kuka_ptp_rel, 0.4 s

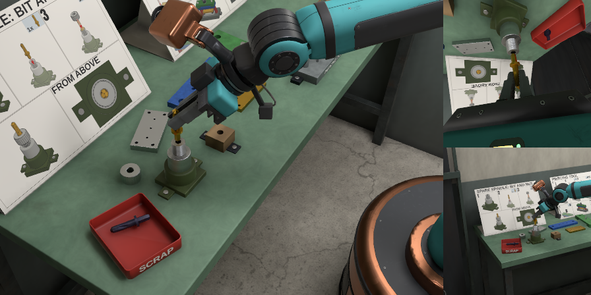R joints 21 -7 109 -8 30 11, 698 -261 154, 66 -33 -67, 44 90 0, 11. Camera 968 392 779, -34 -62 -70, -88 48 0

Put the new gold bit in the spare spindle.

PTP_REL {A1 0.00, A2 0.08, A3 0.85, A4 -0.24, A5 -0.92, A6 0.28}
GRIP(0.0)
